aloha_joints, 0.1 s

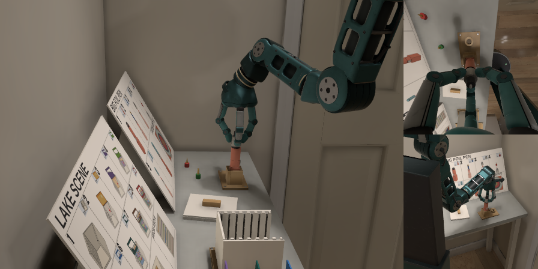R joints 26 9 96 22 -71 146, 462 -140 133, -1 0 -100, -99 -13 1, 20, tips 0 -19 152, 16 9 152, -15 9 152. Torso joints 830. Base. Camera -128 834 511, 56 -77 -31, -80 -60 3
[0.447, 0.148, 1.679, 0.381, -1.245, 2.549, 0.14, 0.000, -0.019, 0.152, 0.016, 0.009, 0.152, -0.015, 0.009, 0.152, 0.830, 0.000, 0.000, 0.000]

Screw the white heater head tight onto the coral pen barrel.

[0.389, 0.120, 1.717, 0.158, -1.153, 2.904, 0.03, 0.000, -0.009, 0.147, 0.004, 0.002, 0.146, -0.003, 0.002, 0.146, 0.830, 0.000, 0.000, 0.000]
